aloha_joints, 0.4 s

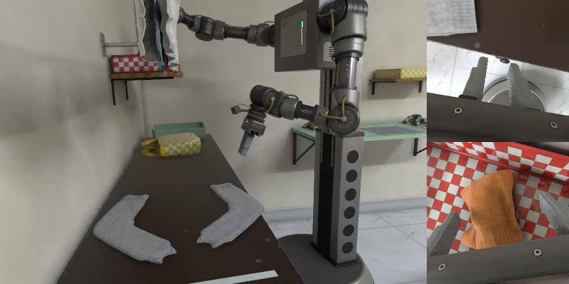R joints 98 29 -75 58 -76 -8 95, 761 -267 1268, 52 21 -83, 37 -93 0, 105. L joints 6 16 -36 117 60 -97 -28, 452 221 906, 37 -5 -93, -13 -99 0, 28. Torso joints 886. Base. Camera 818 1207 1162, -25 -95 -20, -96 26 -4
[0.113, 0.281, -0.624, 2.040, 1.047, -1.686, -0.493, 0.25, 1.715, 0.505, -1.312, 1.012, -1.324, -0.139, 1.660, 0.95, 0.886, 0.000, 0.000, 0.000]

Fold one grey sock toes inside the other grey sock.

[0.112, 0.281, -0.623, 2.040, 1.047, -1.685, -0.494, 0.25, 1.692, 0.658, -1.206, 1.324, -1.274, -0.231, 1.794, 0.95, 0.886, 0.000, 0.000, 0.000]
